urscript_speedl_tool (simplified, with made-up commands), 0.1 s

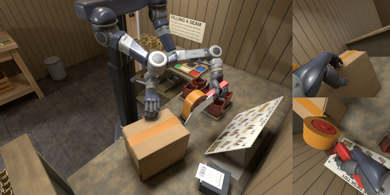R 353 533 568, 33 6 -94, -27 96 -3, 0, tips 49 73 96, 24 56 125, 5 30 79, -9 26 76, -19 28 74. L -20 628 550, -15 79 -59, -13 58 81, 45, tips 14 -16 124, 21 -78 125, 4 -73 124, -12 -79 121, -27 -81 109. Base. Camera 862, -2 67 74, 100 3 0

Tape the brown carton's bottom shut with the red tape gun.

right: speedl(in_tool([0.000, 0.000, 0.000, 0.00, 0.00, 0.00]), a=5)
right: rq_move(255)
right: set_thumb([0.000, 0.000, 0.000])
right: set_index([0.000, 0.000, 0.000])
right: set_middle([0.000, 0.000, 0.000])
right: set_ring([0.000, 0.000, 0.000])
right: set_little([0.000, 0.000, 0.000])
left: speedl(in_tool([0.000, 0.000, 0.000, 0.00, 0.00, 0.00]), a=5)
left: rq_move(140)
left: set_thumb([0.000, 0.000, 0.000])
left: set_index([0.000, 0.000, 0.000])
left: set_middle([0.000, -0.014, 0.005])
left: set_ring([0.000, 0.000, 0.000])
left: set_little([0.000, 0.000, 0.000])
set_base([0.000, 0.000, 0.00])
